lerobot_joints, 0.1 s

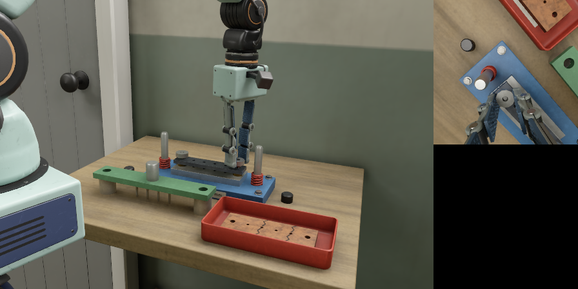R joints 3 29 -6 111 4 41 88, 484 -58 83, 0 -1 -100, -99 14 0, 25. Torso joints 382. Base. Camera -134 -499 355, 74 59 -31, 63 -77 3
{"j1.pos": 2.6, "j2.pos": 28.8, "j3.pos": -5.6, "j4.pos": 110.6, "j5.pos": 3.7, "j6.pos": 40.7, "j7.pos": 87.7, "grip.pos": 18, "t1.pos": 382.3, "forward.pos": 0.0, "left.pos": 0.0, "turn_left.pos": 0.0}

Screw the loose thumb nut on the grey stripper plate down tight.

{"j1.pos": -2.6, "j2.pos": 29.1, "j3.pos": -12.2, "j4.pos": 110.8, "j5.pos": 8.9, "j6.pos": 40.6, "j7.pos": 109.1, "grip.pos": 0, "t1.pos": 382.3, "forward.pos": 0.0, "left.pos": 0.0, "turn_left.pos": 0.0}
